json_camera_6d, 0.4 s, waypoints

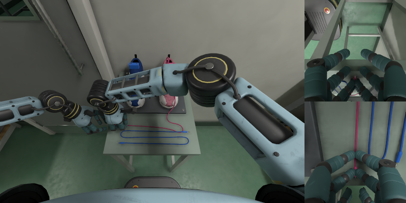R -138 101 578, 9 56 82, 0 82 -57, 0, tips 19 -7 130, 19 7 131, -19 6 129, -19 -6 129. L -232 110 590, 44 50 74, 0 -83 56, 18, tips 19 17 131, 19 -17 131, -19 -16 131, -19 16 131. Base. Head 0 55. Camera 1371, 0 -56 -83
{"right": {"position": [-0.138, 0.101, 0.578], "rotation": [0.996, -0.051, -0.070, 0.003, 0.825, -0.565], "gripper": 0.000, "thumb": [0.019, -0.007, 0.130], "index": [0.019, 0.007, 0.131], "middle": [-0.019, 0.006, 0.129], "ring": [-0.019, -0.006, 0.129]}, "left": {"position": [-0.232, 0.110, 0.590], "rotation": [-0.898, 0.247, 0.364, 0.000, -0.827, 0.562], "gripper": 0.018, "thumb": [0.019, 0.017, 0.131], "index": [0.019, -0.017, 0.131], "middle": [-0.019, -0.016, 0.131], "ring": [-0.019, 0.016, 0.131]}, "base": [0.000, 0.000, 0.000], "head": [0.001, 0.959]}

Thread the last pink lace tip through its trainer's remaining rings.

{"right": {"position": [-0.165, 0.102, 0.580], "rotation": [0.999, -0.025, -0.031, 0.004, 0.829, -0.560], "gripper": 0.000, "thumb": [0.019, -0.005, 0.130], "index": [0.019, 0.004, 0.130], "middle": [-0.019, 0.007, 0.130], "ring": [-0.019, -0.006, 0.129]}, "left": {"position": [-0.232, 0.109, 0.590], "rotation": [-0.898, 0.247, 0.364, 0.000, -0.827, 0.562], "gripper": 0.018, "thumb": [0.019, 0.017, 0.131], "index": [0.019, -0.017, 0.131], "middle": [-0.019, -0.016, 0.131], "ring": [-0.019, 0.016, 0.131]}, "base": [0.000, 0.000, 0.000], "head": [0.001, 0.959]}
